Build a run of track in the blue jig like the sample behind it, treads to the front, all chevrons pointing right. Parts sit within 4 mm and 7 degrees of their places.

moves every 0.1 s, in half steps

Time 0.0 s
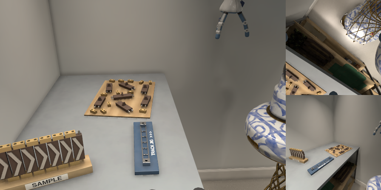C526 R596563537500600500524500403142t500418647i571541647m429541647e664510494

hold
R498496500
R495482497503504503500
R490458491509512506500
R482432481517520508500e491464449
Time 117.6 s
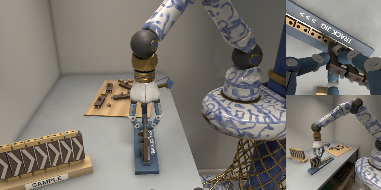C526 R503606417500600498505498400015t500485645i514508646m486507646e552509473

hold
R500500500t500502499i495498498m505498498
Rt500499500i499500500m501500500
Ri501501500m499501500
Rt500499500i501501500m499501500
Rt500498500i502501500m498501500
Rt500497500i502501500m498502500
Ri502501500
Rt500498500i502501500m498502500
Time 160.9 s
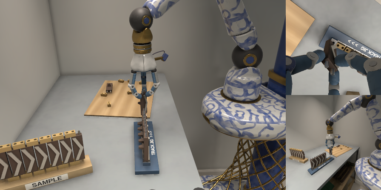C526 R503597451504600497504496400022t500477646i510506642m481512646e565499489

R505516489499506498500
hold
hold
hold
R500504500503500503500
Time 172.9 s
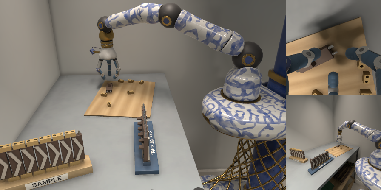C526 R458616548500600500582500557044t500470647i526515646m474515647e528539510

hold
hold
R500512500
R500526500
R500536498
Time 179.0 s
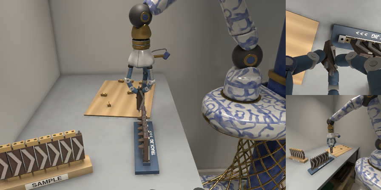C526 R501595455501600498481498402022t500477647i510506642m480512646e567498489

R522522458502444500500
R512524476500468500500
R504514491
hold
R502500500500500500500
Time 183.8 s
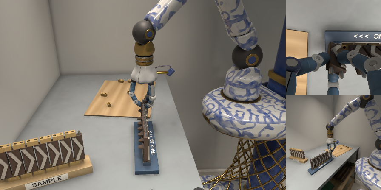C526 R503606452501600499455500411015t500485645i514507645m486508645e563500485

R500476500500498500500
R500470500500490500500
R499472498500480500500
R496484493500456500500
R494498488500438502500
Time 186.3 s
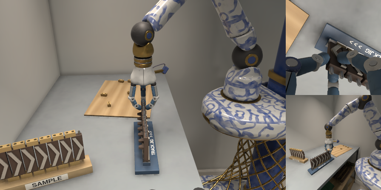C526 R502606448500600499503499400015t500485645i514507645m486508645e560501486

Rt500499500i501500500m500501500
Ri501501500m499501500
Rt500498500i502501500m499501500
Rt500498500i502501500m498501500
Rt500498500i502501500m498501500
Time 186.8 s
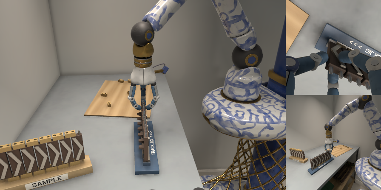C526 R502606448500600499503499400021t500482646i516509646m484509646e560501486

Rt500498500i502501500m498501500
Rt500497500i502502500m498501500
Rt500497501m498501501
Rm499501501
Ri501501501
Rt500499500
Rm500501500
hold
R500498502
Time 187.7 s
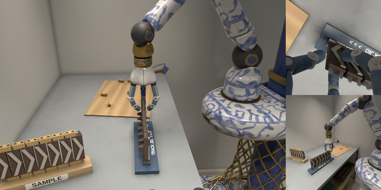C526 R502606448500600499503499400029t500477646i519511647m481511647e560501486

R500486502t500501500
R497470503
R489448512504498501500
R478436524508496502500
R459452544516494504500m500499500
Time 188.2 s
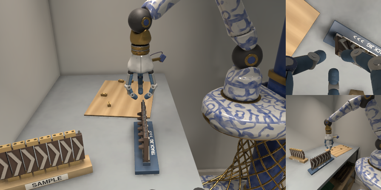C526 R498595452499600503505503400028t500478646i519511647m481511647e564500487

R442478562522492503500
R434508573524490504500
R431526576524490504500
R430536578526490504500
R430540578528490504500
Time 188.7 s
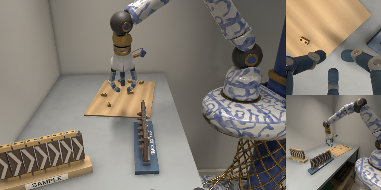C526 R481599473496597524513525404028t500478646i519511647m481511647e554506487

R431544574525490506500
R434548571523492505500
R442558564522492503500
R453566553520492503500
R472558532e465536500
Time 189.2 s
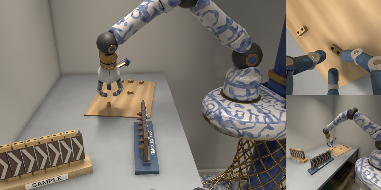C526 R466613490492590542519543412028t500478646i519511647m481511647e540517486

R487542513505498503500e479522503
R497522503
hold
hold
hold
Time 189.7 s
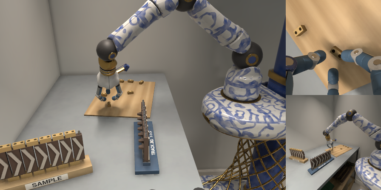C526 R465617491490590543519544412028t500478646i519511647m481511647e538520486

R499512506
R497526514
R496532518
R496530518
R497524512498500500500
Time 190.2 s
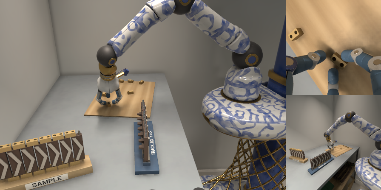C526 R464624494491590543519544412028t500478646i519511647m481511647e535523487

R498516508
hold
hold
Rt500502500i497498500m503499500
Rt500504500i495497500m505498500
Rt500504500m505498500
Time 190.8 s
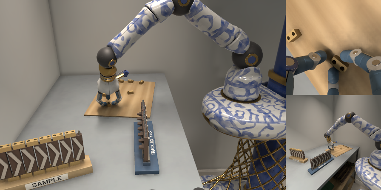C526 R464625495491590542519543412023t500480646i517510647m483510647e535524488

Rt500504500i496497500m504497500
Rt500501500i497498499m503498499
Rt500504498i494497497m506497497
hold
Rt500503499i494497497m506497497
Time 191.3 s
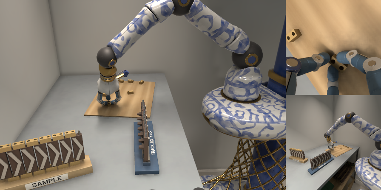C526 R464625495491590542519543412013t500486645i513506646m487507646e535524488

Ri494498498
Rt500501500
hold
R500496500
R500482498
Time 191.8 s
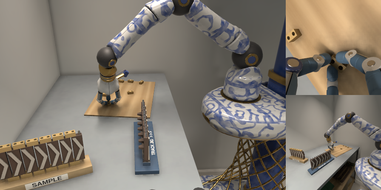C526 R464625495491590542519543412012t500487645i513506646m487506646e535524488

R504464493
R516444469500502500500
R529434439500504500500
R538438415500504500500
R544452401499506498500
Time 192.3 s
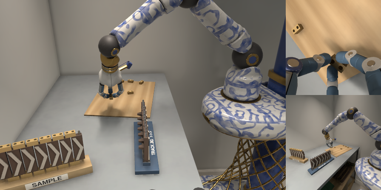C526 R469611483491590542517543411012t500487645i513505646m487506646e541517484

R547462394499508498500
R548468392498506500500
R550470393498506500500
R550470393499506498500
R548470392499506498500
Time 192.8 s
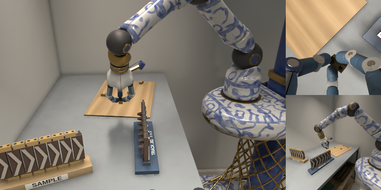C526 R482602454494591541512542410012t500487645i513505646m487506646e547514472

R548470392498508500500
R548470392498508500500
R550470393499506498500
R547472394498506500500
R547474394498506500500
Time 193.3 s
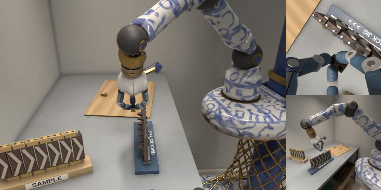C526 R495594425497591540507540409012t500487645i513505646m487506646e550516458

R546480398498506500500
R542490407498506500500
R529506437
R516518467
R505514489
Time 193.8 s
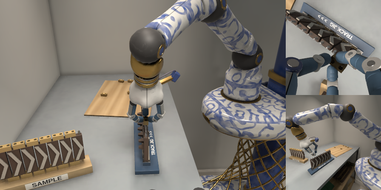C526 R504593405498592540503540408012t500487645i513505646m487506646e551524446

hold
R500500500
hold
hold
R500504498502502499500
R499510496507502497500
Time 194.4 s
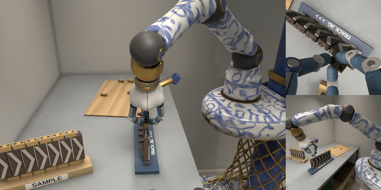C526 R504594404499591540503540409012t500487645i513505646m487506646e551525445

R499512496
R500508500
R501506502
R500508500
R500508500
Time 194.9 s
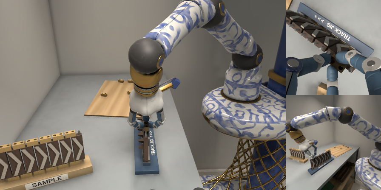C526 R504597404500591542503542409012t500487645i513505646m487506646e550527443

R500506502
R500504502
R500502500
hold
hold
R500502500
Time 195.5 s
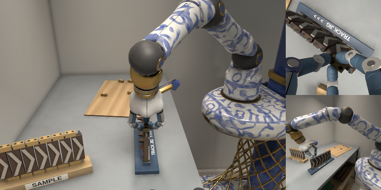C526 R504598404500591542503542409012t500487645i513505646m487506646e550527443

R500504500500498500500
R500506500500496500500
R500506500m505499498
R500504500500498500500t500498501i497500499m503500499
Rt500495501i502503500m498503500
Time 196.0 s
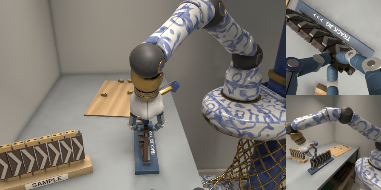C526 R504599404499591542505542409013t500486645i513506646m486506646e550527443

Rt500492502i505505501m495505501
Rt500494501
Ri504503500
Ri502501500
hold
hold
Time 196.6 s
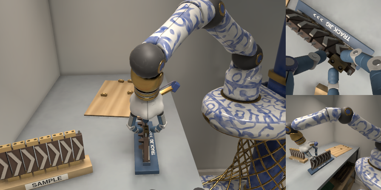C526 R504599404499591542505542409026t500479647i518510647m482510647e550527443

R500482502t500499500m499501500
R499462506500502500500
R496440524498508501500e502476525
R491432547496516501500
R485448581496526501500
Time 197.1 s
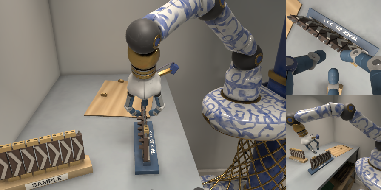C526 R503587411501592540497540408027t500478646i519510647m481511647e551522449

R480478604493534503500
R477506616493538503500
R477520618494538501500
R477528616496538499500
R478530618496540499500
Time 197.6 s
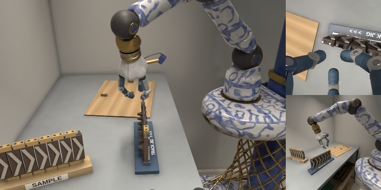C526 R497590442513594533465535413027t500478647i519510647m481511647e551511468

R478528618498540500500
R477528618498540500500
R477530616499538498500
R477530618500538498500
R477530618500538498500
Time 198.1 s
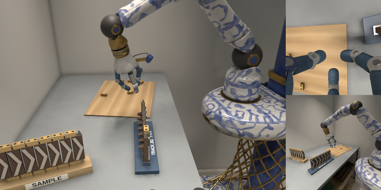C526 R492598473525594524437534431027t500478647i519510647m481511647e549510481

R477528618503540497500
R478528618503540497500
R479530616503538495500
R477532616505538495500
R477534616505536495500
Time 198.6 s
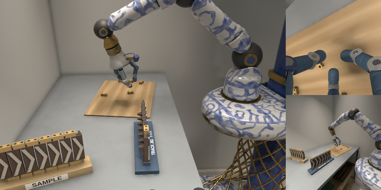C526 R486606504536592516418539459027t500478647i519510647m481511647e540518493

R478538610505534495500
R481542600508532494500
R488542569507522496500
R494536536504512499500
R499518512
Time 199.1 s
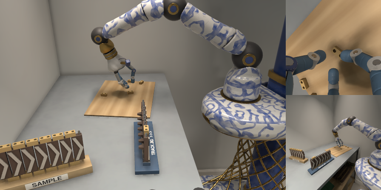C526 R483616523543590511413544478027t500478647i519510647m481511647e531531503

R499506504
hold
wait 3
R500498498
hold
hold
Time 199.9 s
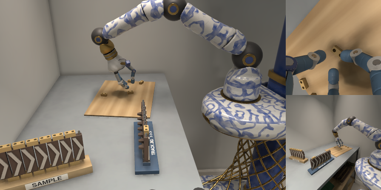C526 R483617523542590511413544478027t500478647i519510647m481511647e531531503

hold
R506514501
R512526501498500500500
R516532504498502500500e501502513
R516534504
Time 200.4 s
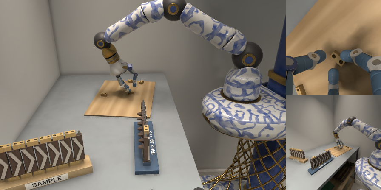C526 R486622523543590510413544478027t500478647i519510647m481511647e531531504

R512526503
R508514502
R504506501
hold
hold
Rt500503500i497499500m503498500
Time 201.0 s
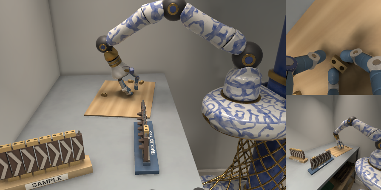C526 R487625523543590510413544478027t500478647i519510647m481511647e531531504

Rt500505500i495498500m505497500
Rt500505500i495497500
Ri498499500
Rt500504499i495497498m505497498
Rt500504498i494497497m506497497
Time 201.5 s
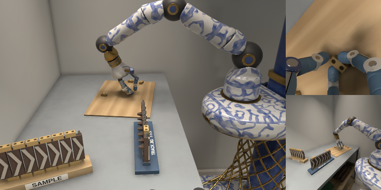C526 R487625523543590510413544478016t500484646i514508647m486508647e531531504

Rt500504498i494496497m506497497
Rt500502499
hold
hold
R500482498
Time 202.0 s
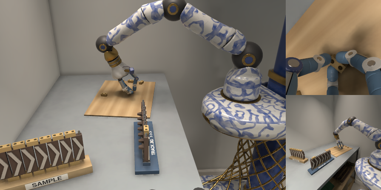C526 R487625523543590510413544478012t500488645i513505646m487506646e531531504

R502464492500498500500
R505444468500488502500
R510432439497478503500
R515434411497470505500
R518448397497466505500
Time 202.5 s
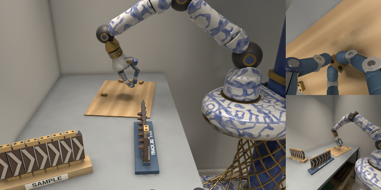C526 R489611512538591515415541465012t500488645i513505646m487506646e538520498

R518458389497462505500
R518464387497460505500
R518466387497460503500
R518466387498460501500
R518466387500460502500
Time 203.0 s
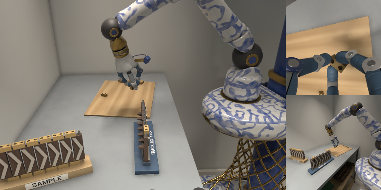C526 R493601482527593525432536436012t500488645i513505646m487506646e548510485

R520466388500462502500
R519468385502462500500
R519468385502460500500
R518468387504460499500
R518466389504460499500
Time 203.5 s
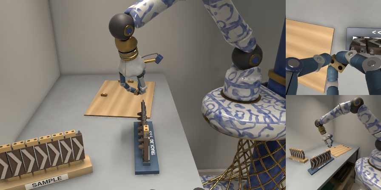C526 R497592452515593535459538417012t500488645i513505646m487506646e553509472

R518468387505460497500
R520470388507462497500
R519476385509462498500
R518486387509462496500
R516512405507466496500
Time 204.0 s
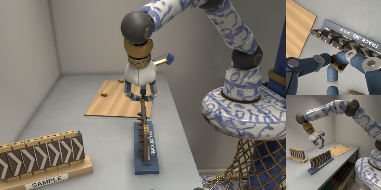C526 R502585422503590544492544411012t500488645i513505646m487506646e552517455

R513538429505476497500
R507546463502486499500
R501540486
R500522500
R500508500500500500500
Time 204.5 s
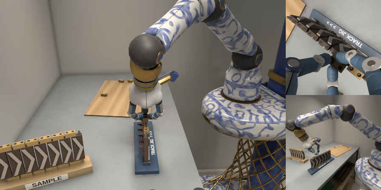C526 R503594412499588547504547412012t500488645i513505646m487506646e551524447

R500500500
hold
hold
hold
R500500502
hold
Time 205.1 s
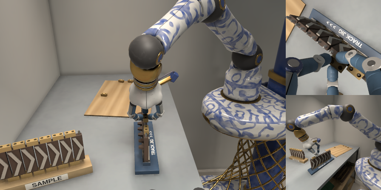C526 R503594412499588547504547412012t500488645i513505646m487506646e550524447

hold
hold
R500504500502502500500
R500508500504504501500
R500508500
R500506500
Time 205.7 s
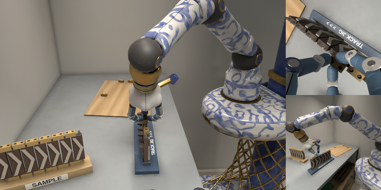C526 R503596412499588548502548413012t500488645i513505646m487506646e550525446

R500506500
R500508500
R500508500
R500508500
hold
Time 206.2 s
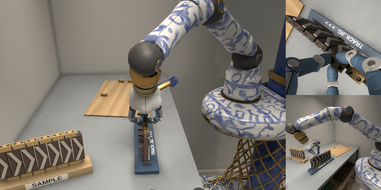C526 R503598412499587548502548413012t500488645i513505646m487506646e550525446

hold
hold
R500502502e495500505
R500504502500498500500e493502504
R500506500
